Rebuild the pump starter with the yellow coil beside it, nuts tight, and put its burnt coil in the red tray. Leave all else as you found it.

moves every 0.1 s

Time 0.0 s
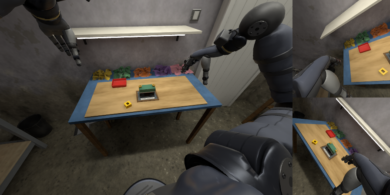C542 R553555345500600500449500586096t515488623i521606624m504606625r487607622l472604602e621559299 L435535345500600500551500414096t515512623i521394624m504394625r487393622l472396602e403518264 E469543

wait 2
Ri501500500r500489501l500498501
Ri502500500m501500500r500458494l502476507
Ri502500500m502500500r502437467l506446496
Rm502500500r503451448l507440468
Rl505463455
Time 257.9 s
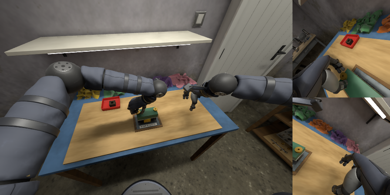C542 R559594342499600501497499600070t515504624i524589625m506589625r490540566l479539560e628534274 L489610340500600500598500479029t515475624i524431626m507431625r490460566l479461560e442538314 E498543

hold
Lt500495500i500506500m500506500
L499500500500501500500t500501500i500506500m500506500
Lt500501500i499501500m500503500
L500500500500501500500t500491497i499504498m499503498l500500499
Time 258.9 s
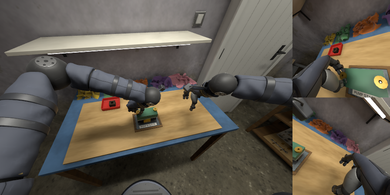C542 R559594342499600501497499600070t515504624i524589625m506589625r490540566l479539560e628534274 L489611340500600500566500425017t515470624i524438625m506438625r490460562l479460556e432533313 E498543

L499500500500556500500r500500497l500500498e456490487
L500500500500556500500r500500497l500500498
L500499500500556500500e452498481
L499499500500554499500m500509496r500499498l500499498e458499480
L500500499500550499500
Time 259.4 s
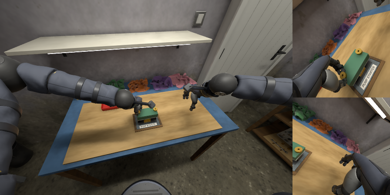C542 R559594342499600500497500600070t515504624i524589625m506589625r490540566l479539560e628534274 L490611340499600500479499402017t515470624i524438625m506438625r490460559l479460553e409530304 E498543

L500500499500546499500e483489486
L500500499500537499500t501480493i498512496r499499499l500499499
L500500499500529500500
L500500500499525500500
L500500500499524500500r500499499l500500499e493510500
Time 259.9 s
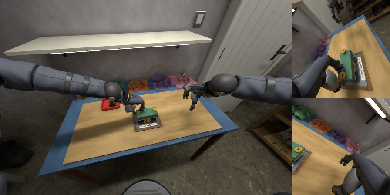C542 R559594342499600500497500600070t515504624i524589625m506589625r490540566l479539560e628534274 L489611340499600500417499444017t514469624i524438625m506437625r490459557l478458552e404525299 E498543

L500499500500525500500
L499500500500528500500
L500500500500530500500
L500499500500532500500
L500499500500538500500
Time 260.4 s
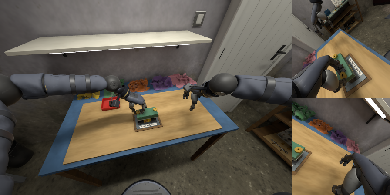C542 R559594342499600501497499600070t515504624i524589625m506589625r490540566l479539560e628534274 L489611340499600500400499493017t514469624i524438625m506437625r490458556l478458551e400542302 E498543

L500500500500546499500e520527515
L499500500500551499500
L500500499500554500500e541512520
L500500499500556500500
L500499499500557500500e551503517
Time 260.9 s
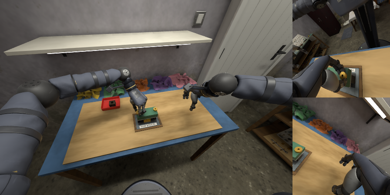C542 R559594342499600500497499600070t515504624i524589625m506589625r490540566l479539560e628534274 L490610340501600500435501576017t516470624i524438625m506438625r490458556l478458551e417552311 E498543

L499500499501557501500
L499500499501556501500e549496510
L499499499500542501500
L499499500500519501500
L498499500t494479493m500506497r500499500
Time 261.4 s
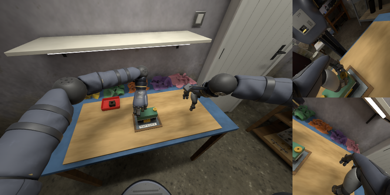C542 R558594342499600500497499600070t515504624i524589625m506589625r490540566l479539560e628534274 L489611340500600500508500600016t521470624i524437625m506440624r490458556l478458551e436552315 E498543

hold
Lt494480494m500506498
Lt498490498i499506499m500503499
Lt502500500i500499500m501500500r500501500
Lt502501500i500499500m500498500
Lt501502500i500497500m500497500
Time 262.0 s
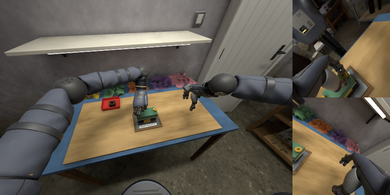C542 R558594342499600501497499600070t515504624i524589625m506589625r490540566l479539560e628534274 L490611340500600500509500600020t520472625i524436626m506438625r490458556l478458551e437552315 E498543

L498496500t501503499i500496499m500497499
L499489500t499508500i500491500m500490500r500501502l500501502
L498478499500497500500t497516500i500484500m500481500r500501504l500501503
L495468497500491500500t496521500i500480500m500477501l501502506
L489470495500479500500t497515500i500485500r500501506l501500504e471483494
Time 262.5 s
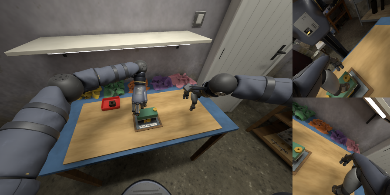C542 R558594342499600500497499600070t515504624i524589625m506589625r490540566l479539560e628534274 L488602339500600500503500600054t518488625i524419626m506418625r490459560l478460554e434548315 E498543

L481480492500467500500t498508500l500500502e455487490
L476490490500459500500r500500504l500500502e443494484
L474495489500455500500r500500502e436497476
L475497489500454499500t499500500r500500502e437497470
L475498489500454499500l501500501e441495465
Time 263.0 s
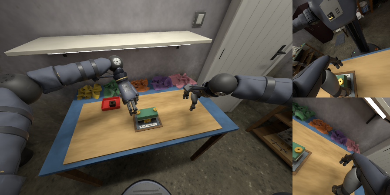C542 R559594342499600500497500600070t515504624i524589625m506589625r490540566l479539560e628535274 L478596335499600501441499581070t516496625i524411626m506411625r490460565l478460558e405543305 E498543

L475498488499454500500e445495460
L475497489499454500500l500500501e450496457
L475498489500454500500l500501501e456493454
L476498489500454500500e461492452
L477498489500456499500e467495453
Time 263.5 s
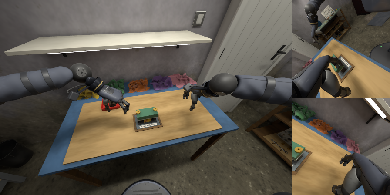C542 R559594342499600500497500600070t515504624i524589625m506589625r490540566l479539560e628534274 L463595328499600500400499499070t515496625i524411626m506411625r490460566l479461559e379540281 E498543

L478498489500458499500e475494457
L482499491500466500500
L488499495500477500500
L494499498499487500500
hold
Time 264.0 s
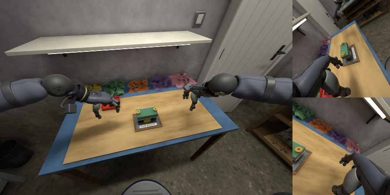C542 R559594342499600501497499600070t515504624i524589625m506589625r490540566l479539560e628534274 L455594325500600500415501448070t515496625i524411626m506411625r490460566l479461559e370539266 E498543

hold
hold
hold
hold
hold
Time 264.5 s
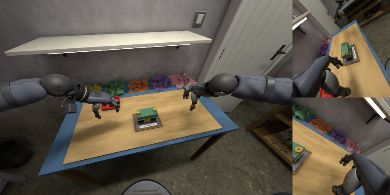C542 R559594342499600501497499600070t515504624i524589625m506589625r490540566l479539560e628534274 L455594325500600500415500447070t515496625i524411626m506411625r490460566l479461559e370538266 E498543

hold
hold
hold
hold
hold
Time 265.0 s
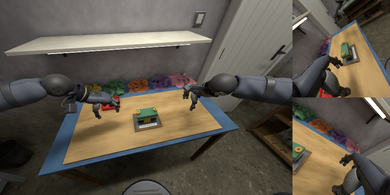C542 R559594342499600501497499600070t515504624i524589625m506589625r490540566l479539560e628534274 L455594325500600500415500448070t515496625i524411626m506411625r490460566l479461559e370538266 E498543

done
